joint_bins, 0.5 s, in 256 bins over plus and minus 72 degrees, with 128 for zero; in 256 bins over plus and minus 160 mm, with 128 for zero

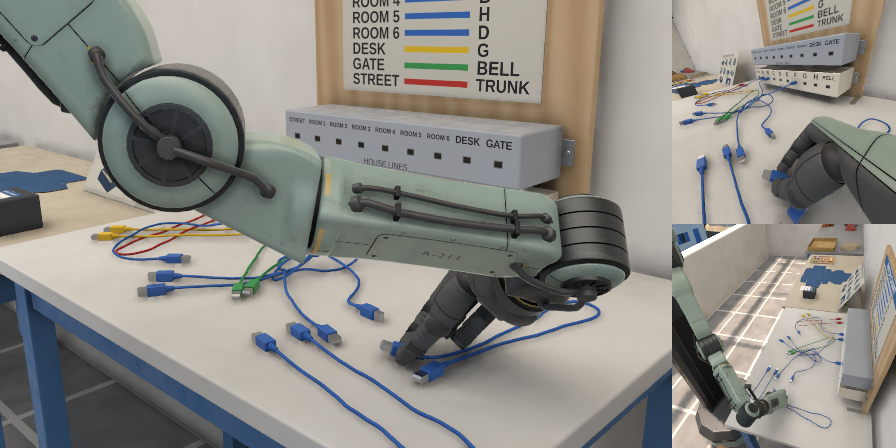R joints 27 30 49 48 -97 -55, 565 -53 18, -43 48 -76, 76 65 -2, 1, tips 20 42 149, 22 70 151, 8 54 76, -13 52 68. Torso joints 757. Base. Camera 96 -609 366, 53 80 -27, 83 -56 -2

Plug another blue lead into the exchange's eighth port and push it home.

128 127 130 128 127 129 10 128 122 129 127 136 130 128 128 128 128 128 128 128 128 128 128
